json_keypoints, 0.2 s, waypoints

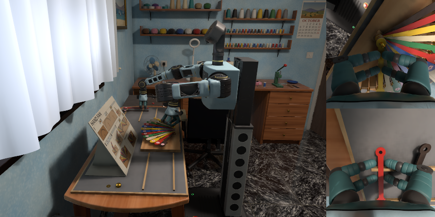R 542 -490 9, 0 0 -100, 0 100 0, 13, tips 19 -15 109, 19 15 109, -19 15 109, -19 -15 109. L 318 0 67, 10 9 -99, 76 64 14, 1, tips 19 9 108, 19 -8 108, -19 -9 108, -19 10 108. Base. Camera 320 1376 662, 3 -95 -32, -100 -3 1
{"right": {"points": [541.5, -490.1, 129.4, 541.6, -506.6, 9.4, 541.7, -473.3, 9.4], "thumb": [18.6, -14.9, 109.0], "index": [18.6, 14.6, 109.4], "middle": [-18.6, 14.7, 109.0], "ring": [-18.6, -14.7, 109.1]}, "left": {"points": [305.2, -11.2, 185.8, 325.7, 7.0, 68.5, 309.7, -6.6, 65.6], "thumb": [18.6, 9.3, 107.8], "index": [18.6, -8.1, 107.5], "middle": [-18.6, -8.6, 107.9], "ring": [-18.6, 9.7, 107.9]}, "base": [0.0, 0.0, 0.000]}

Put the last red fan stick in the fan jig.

{"right": {"points": [541.6, -490.2, 129.4, 541.7, -502.2, 9.4, 541.8, -477.8, 9.5], "thumb": [18.6, -9.9, 109.0], "index": [18.6, 9.6, 109.4], "middle": [-18.6, 9.7, 109.0], "ring": [-18.6, -9.7, 109.1]}, "left": {"points": [305.1, -11.2, 185.4, 325.6, 6.8, 68.0, 310.0, -6.4, 65.1], "thumb": [18.6, 7.4, 106.7], "index": [18.6, -7.1, 107.5], "middle": [-18.6, -6.6, 107.4], "ring": [-18.6, 7.2, 105.9]}, "base": [0.0, -0.1, 0.000]}
